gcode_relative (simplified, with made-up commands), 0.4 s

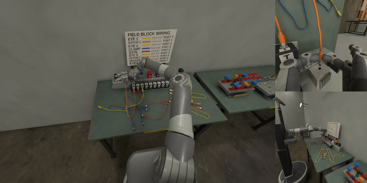R 790 162 126, 5 66 -75, -1 75 66, 5, tips 0 -17 157, 30 97 176, 0 12 159, -30 97 176. Base. Head -8 47. Camera 19 146 815, 67 -9 -73, -14 -99 0

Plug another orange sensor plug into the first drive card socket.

G91 G1 X8.5 Y-2.0 Z2.1 A-0.1 B2.1 C1.1 S0.0
